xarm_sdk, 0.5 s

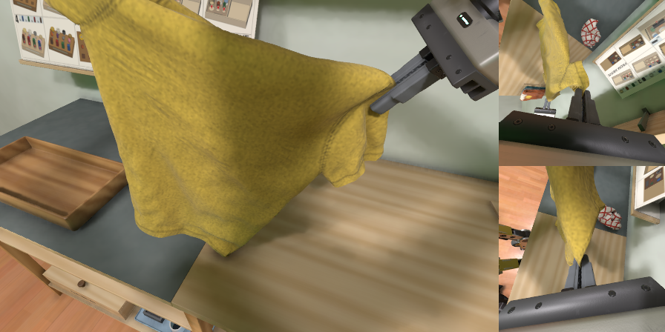R 406 -214 1138, 34 44 -83, 93 -7 35, 3. L 428 148 1314, 46 -53 -71, 87 12 48, 4. Base. Head -6 40. Camera 124 -9 1278, 76 -8 -64, -11 -99 0
right.set_servo_cartesian([406.2, -214.4, 1137.6, 157.2, -26.1, 96.0])
right.set_gripper_position(20)
left.set_servo_cartesian([428.2, 147.9, 1313.8, 146.2, 31.0, 79.1])
left.set_gripper_position(27)
base.move(0.0, 0.0, 0.0)
head.move(-6.0, 40.0)

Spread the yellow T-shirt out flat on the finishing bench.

right.set_servo_cartesian([397.1, -207.8, 1231.2, 152.2, -10.8, 92.9])
right.set_gripper_position(25)
left.set_servo_cartesian([408.5, 201.2, 1279.2, 147.3, 29.6, 80.6])
left.set_gripper_position(28)
head.move(-6.0, 39.9)
